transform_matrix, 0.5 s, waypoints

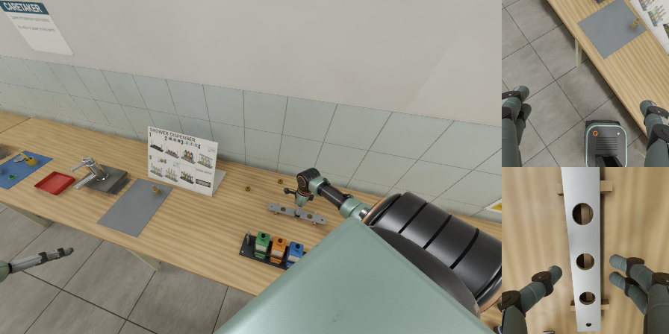R 366 -500 876, 0 0 -100, 61 -79 0, 56, tips 0 -37 145, 12 37 147, -12 37 147. L 501 301 1207, 42 -5 -91, -2 -100 5, 126, tips 0 75 145, 12 -74 147, -12 -74 147. Base. Head -35 47. Camera 118 -47 1677, 55 -39 -73, -58 -82 0
right matrix: 0.793 0.609 0.000 0.366 0.609 -0.793 0.003 -0.500 0.002 -0.002 -1.000 0.876; gripper: 0.056; thumb: 0.000 -0.037 0.145; index: 0.012 0.037 0.147; middle: -0.012 0.037 0.147
left matrix: 0.908 -0.016 0.419 0.501 0.008 -0.998 -0.055 0.301 0.419 0.053 -0.907 1.207; gripper: 0.126; thumb: 0.000 0.075 0.145; index: 0.012 -0.074 0.147; middle: -0.012 -0.074 0.147
base: 0.000 0.000 0.000
head: -0.616 0.822

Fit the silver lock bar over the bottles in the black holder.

right matrix: 0.793 0.609 0.002 0.366 0.609 -0.793 0.001 -0.500 0.002 0.000 -1.000 0.844; thumb: 0.000 -0.038 0.145; index: 0.012 0.036 0.147; middle: -0.012 0.036 0.147
left matrix: 0.908 -0.016 0.419 0.500 0.008 -0.998 -0.055 0.301 0.419 0.054 -0.906 1.207
